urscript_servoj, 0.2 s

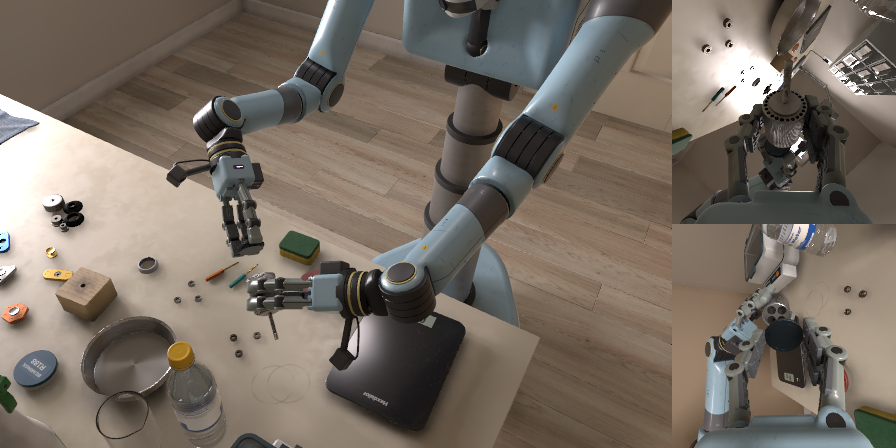R joints 21 11 93 59 -67 -158, 606 -149 171, 58 69 -43, -3 -51 -86, 43. L joints 46 -12 41 -118 63 40, 663 -84 140, 29 -90 -33, 63 -8 77, 43. Torso joints 441. Camera 1063 297 835, -60 -37 -70, -53 85 0
servoj([0.3593, 0.1843, 1.6247, 1.0250, -1.1647, -2.7559]) # right
rq_move(150) # right
servoj([0.8085, -0.2007, 0.7130, -2.0570, 1.1057, 0.6934]) # left
rq_move(149) # left
set_torso([0.441])

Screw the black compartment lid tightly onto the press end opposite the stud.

servoj([0.3726, 0.1402, 1.5748, 1.0360, -1.1272, -2.8108]) # right
rq_move(179) # right
servoj([0.8076, -0.2006, 0.7151, -2.0566, 1.1066, 0.6939]) # left
rq_move(179) # left
